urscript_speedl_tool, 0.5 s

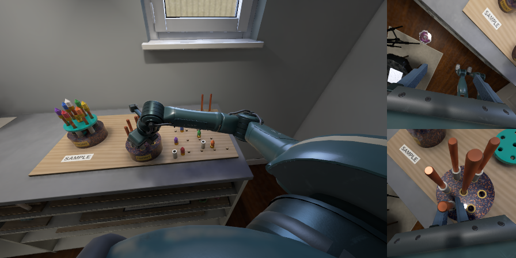R -214 394 375, -47 85 25, 49 1 87, 19. L -542 194 95, 0 100 0, 85 0 52, 110. Base. Head -32 40. Camera 490, 0 65 76, 100 0 0

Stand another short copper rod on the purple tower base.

speedl(in_tool([0.001, 0.000, -0.002, 0.01, 0.00, 0.01]), a=5) # right
rq_move(182) # right
speedl(in_tool([0.000, 0.000, 0.000, 0.00, 0.00, 0.00]), a=5) # left
rq_move(0) # left
set_base([0.000, 0.000, 0.000])
set_head([0.00, 0.00])
